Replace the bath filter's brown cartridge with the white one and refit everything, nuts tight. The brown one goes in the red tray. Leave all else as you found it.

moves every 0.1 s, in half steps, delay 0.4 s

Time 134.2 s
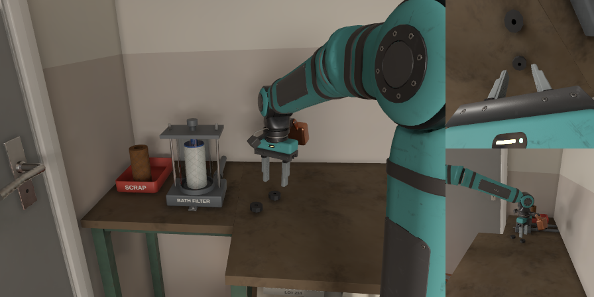C520 R535604455500600500421500561048

R499548496
R500530498
hold
R500504498
hold
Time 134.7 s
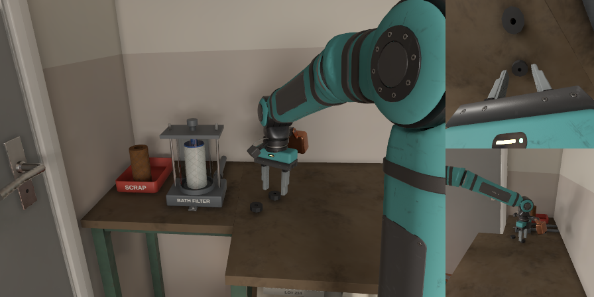C520 R535612455500600500421500561048

R499498496500500500460
R500498498500500500460
R500498498500500500460
R500498498500500500467
hold
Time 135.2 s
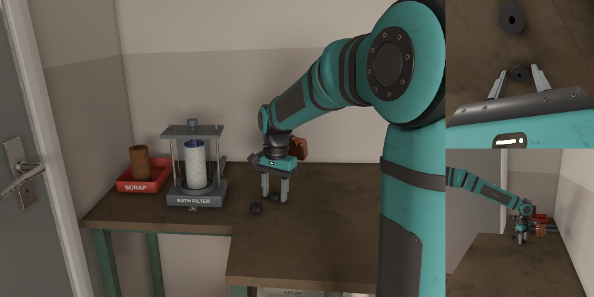C520 R535616455500600500421500561048

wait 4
R500484498
R500468498
R500434498
R500404498502500500500
R498376498502498500500
R496360499500494500500
